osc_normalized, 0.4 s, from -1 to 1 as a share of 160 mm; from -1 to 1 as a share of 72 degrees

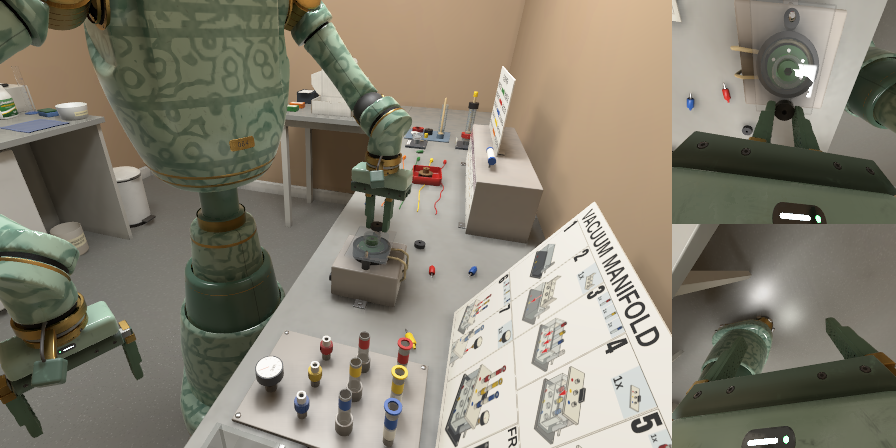R 375 -406 837, 0 0 -100, 0 -100 0, 110. L 420 139 916, 0 1 -100, -95 -33 0, 25. Base. Camera 831 -400 1282, -62 62 -48, 70 71 2

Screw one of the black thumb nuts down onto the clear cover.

[0.000, 0.000, 0.000, 0.000, 0.000, 0.000, -1.00, 0.001, 0.003, -0.001, 0.001, -0.005, -0.713, 0.66, 0.000, 0.000, 0.000]
